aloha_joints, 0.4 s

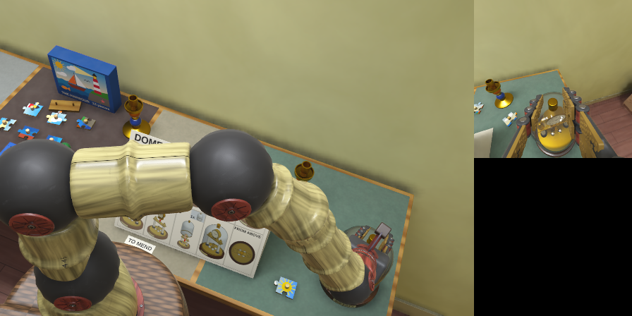R joints 77 -2 76 76 103 40 38, 337 -559 268, 72 -36 -59, -45 -89 0, 38. Torso joints 388. Base. Camera -265 -241 1245, 61 3 -79, 15 -98 9
[1.347, -0.037, 1.318, 1.323, 1.801, 0.699, 0.659, 0.29, 0.388, 0.000, 0.000, 0.000]

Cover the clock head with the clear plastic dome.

[1.495, -0.192, 1.287, 1.516, 1.663, 0.773, 0.673, 0.29, 0.388, 0.000, 0.000, 0.000]
